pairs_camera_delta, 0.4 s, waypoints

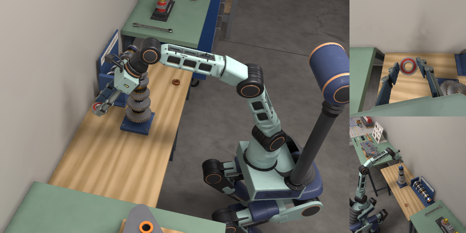R -260 -42 1317, -66 59 47, -9 -68 72, 57. Base. Camera 1136, 9 -73 -68

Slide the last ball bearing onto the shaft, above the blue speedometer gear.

position x=+75 y=-129 z=-9 rotation rx=-0.8 ry=+7.4 rz=+6.8 grip=-9 | base forward=+0 left=+0 turn_left=+0.0
